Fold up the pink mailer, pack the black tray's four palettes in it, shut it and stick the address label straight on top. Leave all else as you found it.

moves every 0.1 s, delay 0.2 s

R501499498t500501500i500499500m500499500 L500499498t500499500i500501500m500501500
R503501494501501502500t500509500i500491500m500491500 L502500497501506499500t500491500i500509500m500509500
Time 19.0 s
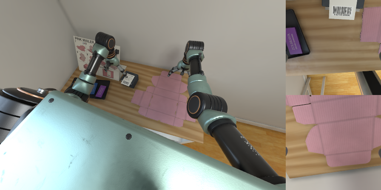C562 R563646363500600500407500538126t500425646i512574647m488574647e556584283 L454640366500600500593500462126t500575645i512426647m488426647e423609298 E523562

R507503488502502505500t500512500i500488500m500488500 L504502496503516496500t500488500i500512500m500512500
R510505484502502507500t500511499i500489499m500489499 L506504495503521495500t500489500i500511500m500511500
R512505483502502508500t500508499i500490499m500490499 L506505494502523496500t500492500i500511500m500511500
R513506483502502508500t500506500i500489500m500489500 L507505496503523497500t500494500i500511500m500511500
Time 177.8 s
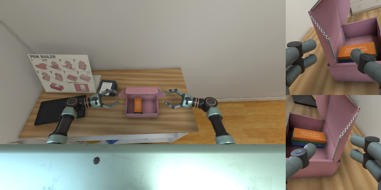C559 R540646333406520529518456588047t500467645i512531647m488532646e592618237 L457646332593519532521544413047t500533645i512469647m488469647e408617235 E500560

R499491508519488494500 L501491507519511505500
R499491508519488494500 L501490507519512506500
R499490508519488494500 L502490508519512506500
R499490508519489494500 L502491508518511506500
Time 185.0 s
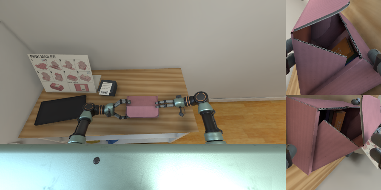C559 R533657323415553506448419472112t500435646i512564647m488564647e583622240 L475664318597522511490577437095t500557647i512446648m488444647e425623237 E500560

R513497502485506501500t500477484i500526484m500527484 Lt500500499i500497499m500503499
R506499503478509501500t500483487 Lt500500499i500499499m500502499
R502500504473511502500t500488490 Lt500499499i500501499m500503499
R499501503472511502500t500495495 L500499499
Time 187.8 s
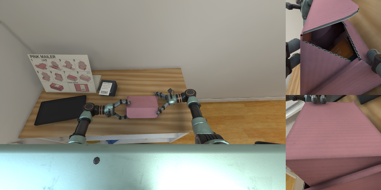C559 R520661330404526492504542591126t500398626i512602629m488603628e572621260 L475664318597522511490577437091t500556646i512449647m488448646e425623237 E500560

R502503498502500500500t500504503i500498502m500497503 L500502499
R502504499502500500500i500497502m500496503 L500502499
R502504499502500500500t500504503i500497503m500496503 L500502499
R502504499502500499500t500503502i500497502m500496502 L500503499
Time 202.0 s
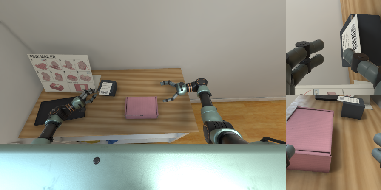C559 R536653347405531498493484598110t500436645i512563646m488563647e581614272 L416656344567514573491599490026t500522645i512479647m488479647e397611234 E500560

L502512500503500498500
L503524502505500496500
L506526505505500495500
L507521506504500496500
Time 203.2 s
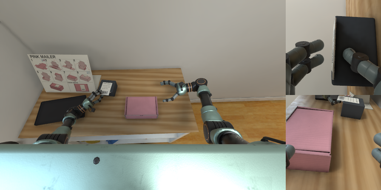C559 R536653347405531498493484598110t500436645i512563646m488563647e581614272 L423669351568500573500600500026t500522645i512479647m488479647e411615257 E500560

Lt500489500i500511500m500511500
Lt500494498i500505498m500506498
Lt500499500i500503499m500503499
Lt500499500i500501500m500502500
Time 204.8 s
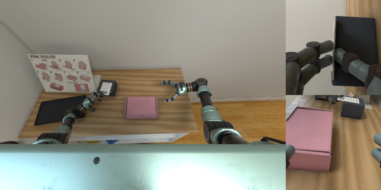C559 R536653347405531498493484598110t500436645i512563646m488563647e581614272 L423669351568500573500600500000t500508644i512492646m488492646e410615257 E500560

L497482496m500498500
L497478495499500501500t500501501
L497474495498500502500m500501500
L497471495t500499499
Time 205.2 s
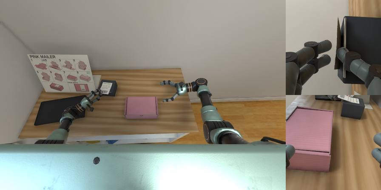C560 R536653347405531498493484598110t500436645i512563646m488563647e581614272 L421662350568501573499600499007t500513647i512490647m488489647e407615247 E500560

L497470496499500501500
L497472496498500501500t500499499
L499481497499500501500t500499499
hold
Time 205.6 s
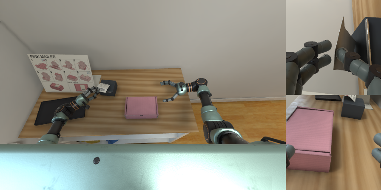C559 R536653347405531498493484598110t500436645i512563646m488563647e581614272 L420652349568504573497600497006t500512646i512489647m488490647e402614239 E500560

hold
hold
hold
hold
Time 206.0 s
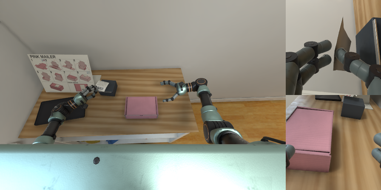C559 R536653347405531498493484598110t500436645i512563646m488563647e581614272 L420649348568505573497600496005t500511645i512489647m488490647e399612236 E500560

hold
B499496503
B498486512
B496472525
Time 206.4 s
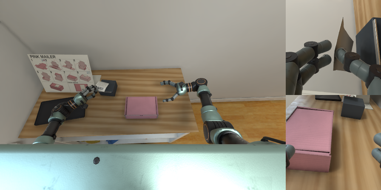C559 R536653347405531498493484598110t500436645i512563646m488563647e581614272 L420649348568505573497600496005t500511645i512489647m488490647e400612236 E500560

B494458538
B492449545
B491442550
B492442551
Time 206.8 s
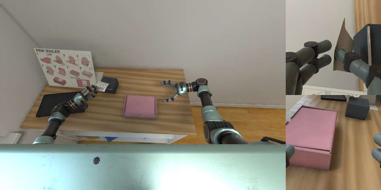C560 R537653347405532498493484598110t500436645i512563646m488563647e581614271 L421649348568505573497600496005t500511645i512489647m488490647e398612238 E500560

B493448548
R498500501 B494457539
Lt500500501 B495467530
B498483516
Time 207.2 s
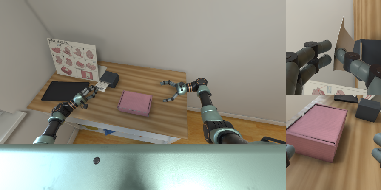C559 R535653348405531498493484598110t500436645i512563646m488563647e577614272 L419648348568505573496600497005t500511645i512489647m488490647e395612239 E500560

hold
hold
hold
hold
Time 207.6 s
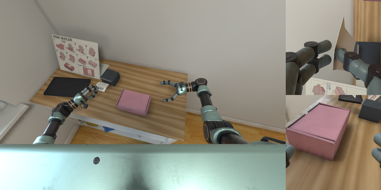C559 R535653347405531498493484598110t500436645i512563646m488563647e579614273 L419649348568505573496600496005t500511646i512489647m488490647e398612236 E500560

Lt500500499
hold
hold
hold
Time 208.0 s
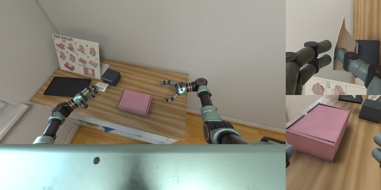C559 R536653347405531498493484598110t500436645i512563646m488563647e581614272 L420649348568505573497600496005t500511645i512489647m488490647e399612236 E500560

hold
hold
hold
hold
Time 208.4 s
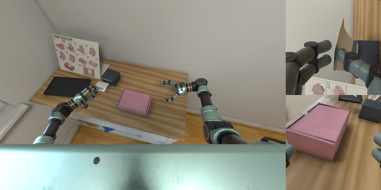C559 R536653347405531498493484598110t500436645i512563646m488563647e581614272 L420649348568505573497600496005t500511645i512489647m488490647e399612236 E500560

R484499508500508500500 L520498493500501500500
R467499518500515500500 L539497488500503500500
R461499521500518500500 L546497485501504500500
R466498520500517501500 L544497485501503500500
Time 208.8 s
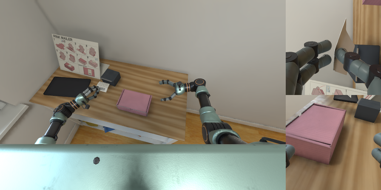C560 R531653350405531505500484599110t500436645i512563646m488563647e579615271 L426649346569505572497600496005t500511645i512489647m488490647e400612234 E500560

R478499512500511501500 L546497485500503500500
R493499504 L546497486500504499500
L545497487500504499500
L546497486500504500500
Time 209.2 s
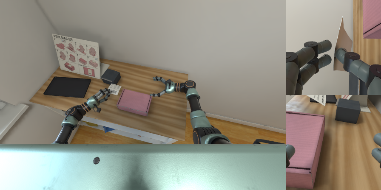C559 R519653358408531523519485597110t500436645i512563646m488563647e570619266 L446648341573504569497600497005t500511645i512489647m488490647e409617227 E500560

L544498486500503500500
L542499486500503500500t500500501
L537500487501503500500
L533501488501503500500
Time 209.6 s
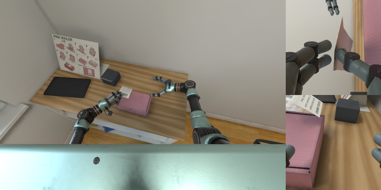C559 R519653358408531523519485597110t500436645i512563646m488563647e570619266 L466647335576504565497600497005t500511645i512489647m488490647e421621222 E500560

L529502490500503500500
L526503491500503500500
L516502493
L505500497t500500499
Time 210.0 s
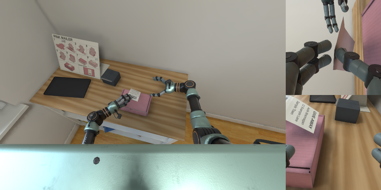C559 R519653358408531523519485597110t500436645i512563646m488563647e570619266 L480648331578503562497600498005t500511646i512489647m488490647e434623219 E500560

hold
hold
hold
hold
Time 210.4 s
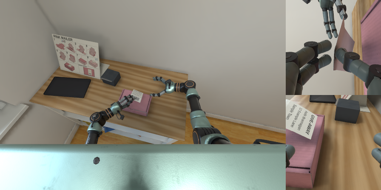C559 R519653358408531523519485597110t500436645i512563646m488563647e570619266 L483649330579503561497600498005t500511645i512489647m488490647e438623218 E500560

R500499498
hold
hold
hold
R495500500 L500503500493500502500
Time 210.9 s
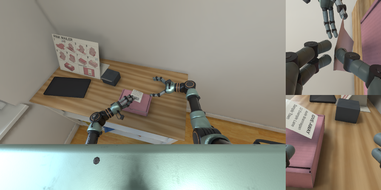C559 R519653357408531523519485597110t500436645i512563646m488563647e570619266 L483649330579503561497600498005t500511645i512489647m488490647e438623218 E500560

R490501501 L501507501485501504500
R488502502 L501508502483501504500
R489503502 L500509502483501504500
R489503502 L501510502483501504500
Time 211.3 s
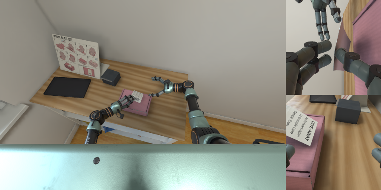C559 R516653358408531523519485597110t500436645i512563646m488563647e568619266 L483651331579515559494598484005t500511645i512489647m488490647e438623219 E500560

R490503502 L501510502484501504500
R494501501 L500506501490500503500
hold
hold
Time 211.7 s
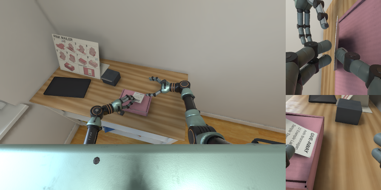C559 R511655359408531523519485597110t500436645i512563646m488563647e565618268 L483656332578533553488591461005t500511645i512489647m488490647e438623222 E500560

R500499498 Lt500500501
hold
hold
hold
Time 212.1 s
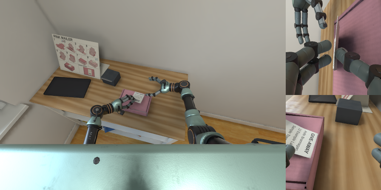C559 R511655359408531523519485597110t500436645i512563646m488563647e565618268 L483656332578534552488591460005t500512646i512489647m488490647e438624222 E500560

R485500502 L501500499
R471502503 L501499498500499500500
R466504503 L501499498500498500500t500500499
R472505502
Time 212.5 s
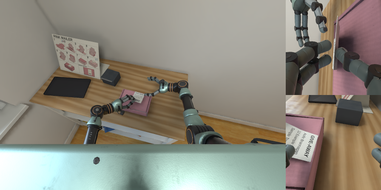C559 R507656360408530523519485597110t500436645i512563646m488563647e563618269 L483656332578534553488591460005t500511646i512489647m488490647e438624222 E500560

R484508501 L501499499500499500500
R496511500
R501511499
R501510499
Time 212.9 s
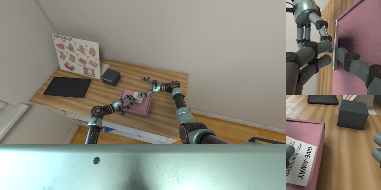C559 R498660361408531523519485597110t500436645i512563646m488563647e556616272 L484656331577534554489591459005t500511645i512489647m488490647e440623221 E500560

R500509499
R500509499
R501509499
R501511498
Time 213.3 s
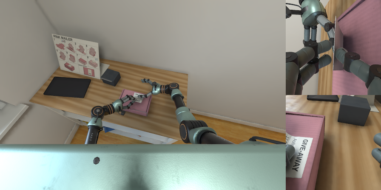C559 R497664361408530523519485597110t500436645i512563646m488563647e556616273 L484656331577534554489591459005t500512645i512489647m488490647e440623221 E500560

R501511498
hold
Lt500498500
hold
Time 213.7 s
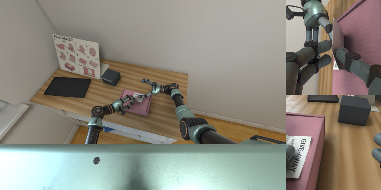C559 R497665362407529522520488597110t500436645i512563646m488563647e556614277 L484656332577534554489591460006t500512646i512489647m488490647e440624222 E500560

hold
hold
L499499499t500505499i500495500m500494500
L498499497t500514499i500488500m500487500
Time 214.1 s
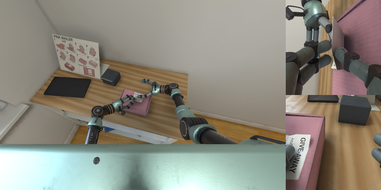C559 R497665362407529522520488597110t500436645i512563646m488563647e556614277 L484656332577534554489591459005t500511646i512489647m488490647e440624222 E500560

L498500497t500515499
L498500497t500512499i500492500
Rt500499501 L498500497t500507499
L497499496t500502499
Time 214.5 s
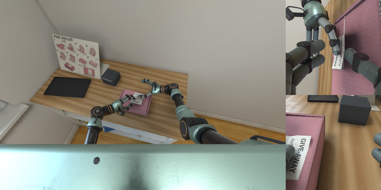C559 R497665362407529522520488597110t500436645i512563646m488563647e556614277 L483656331577534554489591460032t500528645i512478647m488478647e439623221 E500560

L496499493t500499499
L495499491t500496499
Rt500501500 L494499489t500494499
L494499488t500493499
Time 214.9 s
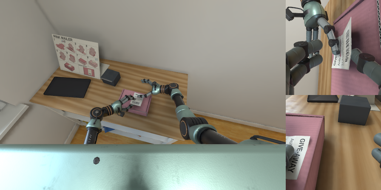C559 R497665362407529522520489597112t500434646i512563646m488563647e556614277 L482657329577534555489591460038t500532645i512477647m488477647e438623219 E500560

Rt500506501 L495499489t500493499
R504508500505500496500t500509502 L495499490t500493499
Rt500511502 L492499489t500493499
Rt500513503 L488498487t500493498
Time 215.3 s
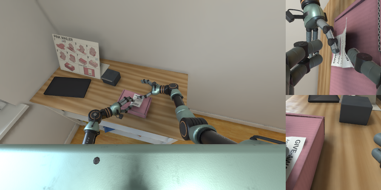C559 R496665361407529522520490598118t500428644i512563646m488563647e556614277 L481656326577533555489591460034t500528646i512477647m488477647e436622216 E500560

Rt500515503 L484496486t500494498
R503508498t500514503 L482496487t500495498
Rt500514502 L487498491
Rt500509501
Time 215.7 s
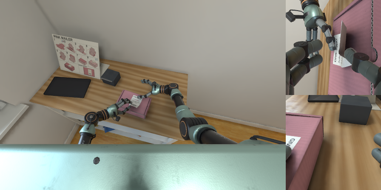C559 R497665362407529522520489597109t500437645i512563646m488563647e556614277 L476656322577533554489591460028t500522645i512477647m488477647e429620212 E500560

Rt500507501 Lt500500499
Rt500505501 Lt500501500
Rt500504501 L501500501t500502501
Rt500504501 Lt500502501
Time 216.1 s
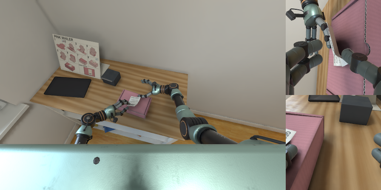C559 R497665362407529522519489597107t500439646i512563646m488563647e556614278 L474655321577534554489591460026t500520644i512477647m488477647e428620212 E500560

Rt500503501 Lt500502501
Lt500502501
Rt500502501 Lt500502501
Rt500502501
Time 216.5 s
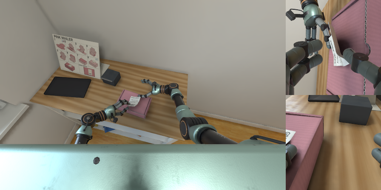C559 R497665362407529522519489597107t500439646i512563646m488563647e556614278 L474655321577534554489591460028t500522645i512477647m488477647e428620212 E500560

Rt500502501 Lt500502500
Rt500501501
R503506499
R503501499t500501500
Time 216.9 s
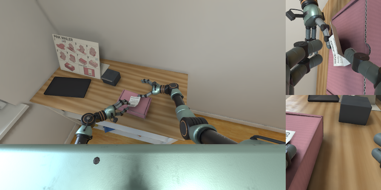C559 R497665362407529522519489597108t500438646i512563646m488563647e556614277 L474655321577534554489591460031t500525646i512477647m488477647e428620212 E500560

R506496499504502497500t500501500
R510492499503503498500t500500499 Lt500499500
R516488496503504499500t500499500
R522487492502504500500t500498499
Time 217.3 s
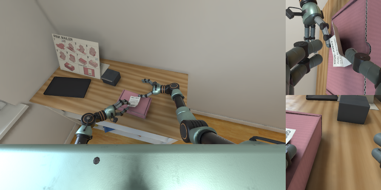C559 R499664361408531524521487597108t500438646i512563646m488563647e557616274 L475655321577534554489591459031t500525646i512477647m488477647e428619211 E500560

R525488488501504500500
R525489484
R520493479t500499500
R512496475
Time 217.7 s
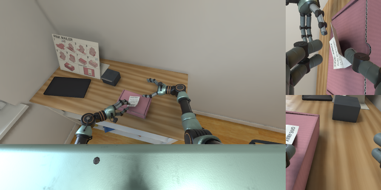C559 R510658357410531530527485595110t500437645i512563646m488563647e563621262 L474655321577534554489591459030t500524646i512477647m488477647e428619211 E500560

R502498470
R494500466 Lt500499500
R489502464
R487503464
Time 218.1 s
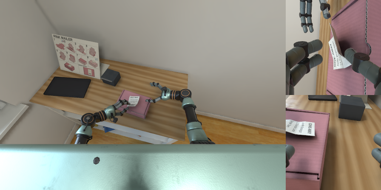C559 R512657347410531530527485595110t500436645i512563646m488563647e565623253 L474655321577534554489591459030t500524646i512477647m488477647e427619211 E500560

R490502472
R495501486
R499500497
Lt500501500
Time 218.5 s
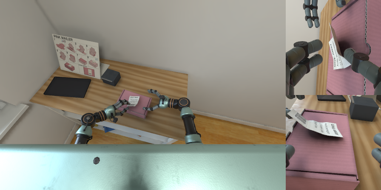C559 R508658334410531531527484595110t500436645i512563646m488563647e562625239 L475655321577534554489591459029t500523645i512477647m488477647e428620211 E500560

hold
hold
hold
hold
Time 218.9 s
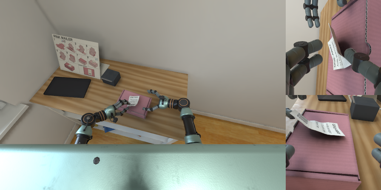C559 R508659334410531530527485595110t500436645i512563646m488563647e562625238 L474655321577534554489591459030t500524646i512477647m488477647e428619211 E500560

hold
L502496500
L503493501
L504492502
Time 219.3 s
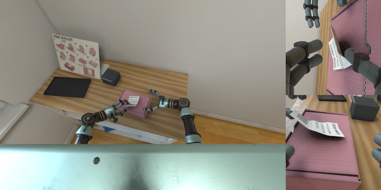C559 R508659334410531530527485595110t500436645i512563646m488563647e562625238 L475655321577534554489591459030t500524646i512477647m488477647e428619211 E500560

L504492501
hold
L501498499
Lt500499500
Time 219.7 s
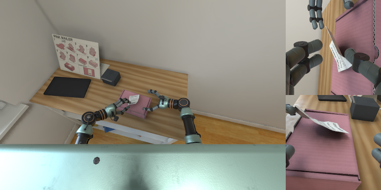C559 R508659334410531530527485595110t500436645i512563646m488563647e562625238 L476652322577534554489591459030t500524646i512477647m488477647e429620211 E500560

hold
hold
hold
hold
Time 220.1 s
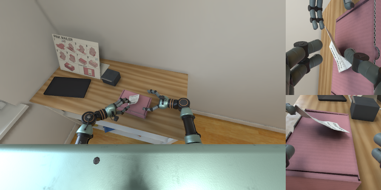C559 R508659334410531530527485595110t500436645i512563646m488563647e562625238 L476652322577534554489591459030t500524646i512477647m488477647e429620211 E500560

L501498498503501502500
L502497498506503505500
L502497498508503506500t500501500
L502497498508503506500
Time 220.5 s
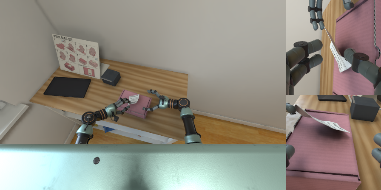C559 R508659334410531530527485595110t500436645i512563646m488563647e562625238 L477652322577534554485592463030t500524646i512477647m488477647e429620211 E500560

L503497497507503506500
L503497498507503506500
L503497499506504506500
L503497499505504506500
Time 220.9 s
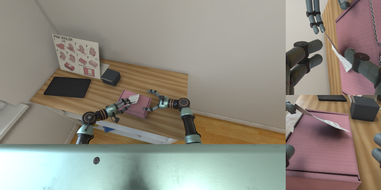C559 R508659334410531530527485595110t500436645i512563646m488563647e562625238 L477651321576535554476593473030t500524646i512477647m488477647e431620210 E500560

L503498500504505506500
L503499500503506507500
L504499500502506508500
L504499500502506508500
